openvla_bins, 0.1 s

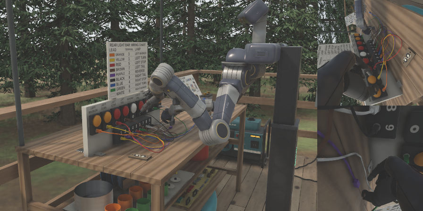R 76 113 1997, 32 51 80, -91 -8 41, 12, tips 15 27 125, 16 66 125, 6 43 74, -10 40 66, -22 39 59. L -54 11 1286, -63 63 46, -46 18 -87, 13, tips 15 -27 124, 15 -67 126, 6 -44 74, -10 -41 66, -21 -39 59. Base. Camera 556, 0 -98 -20

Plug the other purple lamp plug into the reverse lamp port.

128 135 130 131 130 127 27 128 130 128 128 127 129 128 128 128 128 128 128 128 128 128 128 128 128 128 128 128 34 128 128 128 128 128 128 128 128 128 128 128 128 128 128 128 128 128 128
